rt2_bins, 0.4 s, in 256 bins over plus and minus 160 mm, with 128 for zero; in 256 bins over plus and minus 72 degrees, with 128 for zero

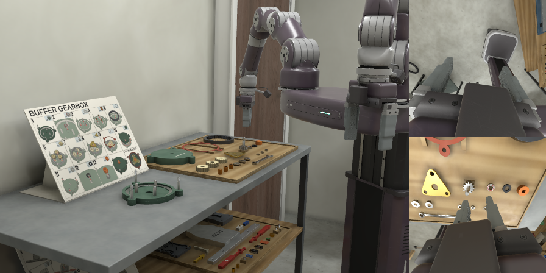R -13 -652 125, 1 1 -100, -63 -78 -2, 33. L 246 338 274, 1 -1 -100, 0 -100 1, 94. Base. Camera 980 1118 483, -40 -89 -20, -91 41 1

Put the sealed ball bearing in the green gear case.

0 100 110 104 128 128 114 166 128 128 128 128 128 128 0 128 128 128
